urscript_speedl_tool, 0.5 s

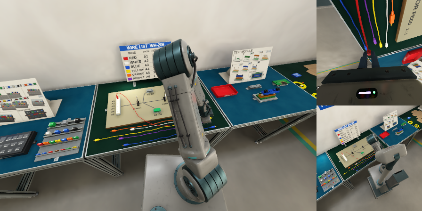R 331 659 402, 49 86 11, -1 -12 99, 11. Base. Camera 1605, 0 78 62, 100 0 0

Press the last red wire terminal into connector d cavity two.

speedl(in_tool([-0.126, -0.010, -0.086, 0.00, 0.61, 0.39]), a=5)
rq_move(243)
set_base([0.000, 0.000, 0.000])
